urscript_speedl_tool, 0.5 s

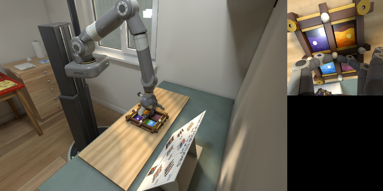R 36 675 798, 0 100 0, 74 0 67, 10, tips 0 -19 157, 30 121 160, 0 14 158, -30 126 155. Base. Camera 729, 0 54 84, 100 -1 0

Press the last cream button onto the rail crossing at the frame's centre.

speedl(in_tool([0.000, 0.001, -0.024, 0.00, 0.00, 0.00]), a=5)
rq_move(255)
set_thumb([0.000, 0.000, 0.000])
set_index([0.000, 0.000, 0.000])
set_middle([0.000, 0.000, 0.000])
set_ring([0.000, 0.000, 0.000])
set_base([0.000, 0.000, 0.000])
